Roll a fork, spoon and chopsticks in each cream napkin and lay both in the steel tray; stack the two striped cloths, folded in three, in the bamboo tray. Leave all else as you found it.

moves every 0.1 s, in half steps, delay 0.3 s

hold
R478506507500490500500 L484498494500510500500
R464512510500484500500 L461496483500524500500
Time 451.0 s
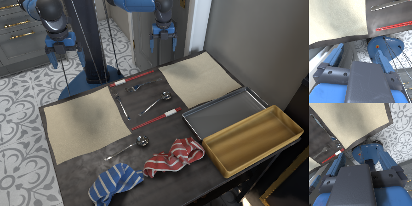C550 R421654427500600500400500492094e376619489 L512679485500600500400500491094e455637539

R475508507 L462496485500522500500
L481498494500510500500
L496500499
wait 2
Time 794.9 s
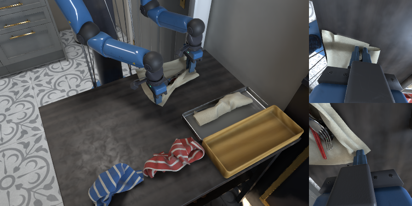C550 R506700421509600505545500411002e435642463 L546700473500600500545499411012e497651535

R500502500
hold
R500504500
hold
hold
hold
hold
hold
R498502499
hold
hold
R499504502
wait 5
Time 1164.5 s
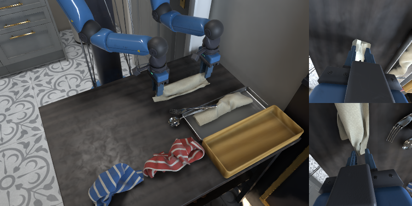C550 R505691427500600500545500411027e436642466 L560691454500600501545500411028e512647516

hold
hold
hold
R499508502500500500497 L499510497498500499497
R499516502 L497520492
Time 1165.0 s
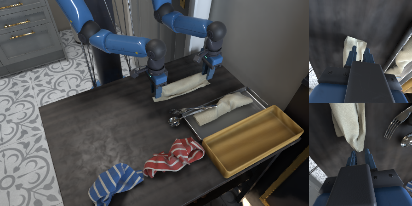C550 R503691424500600500545500411027e436642465 L562691451500600501545501411025e514646513

R499520502 L497524489499500502500
R499518502500500500497 L498522490
R500518500 L501520494
R500516500 L499516497
R500514500 L500514500
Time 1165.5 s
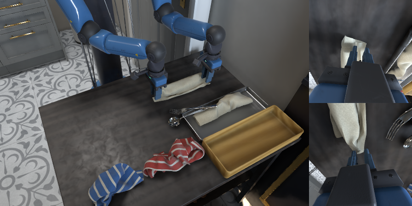C550 R503695424500600500545500411021e435642466 L562695450500600500546500411022e514646513

R500514500 L499514502
L499508502
R500502500 L500502500498500499497
L500500500498500499509
hold
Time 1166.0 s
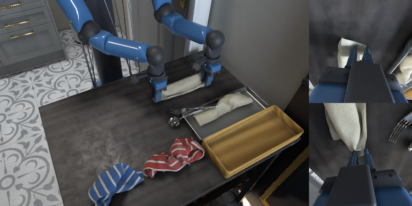C550 R503699424500600500545500411021e435642466 L562699449500600500545500411022e514646513

hold
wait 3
L500502500
R499502502 L500506500
R499504502 L500508500
R500504500 L500510500
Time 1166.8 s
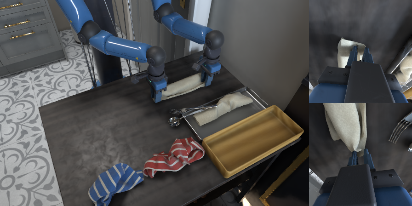C550 R503699424500600500545500411021e435642466 L562699449500600499545499411021e514647513

L500510500
R500502500 L500512500
R500504500500500500497 L500512500500502500497
R501506498
L500510500
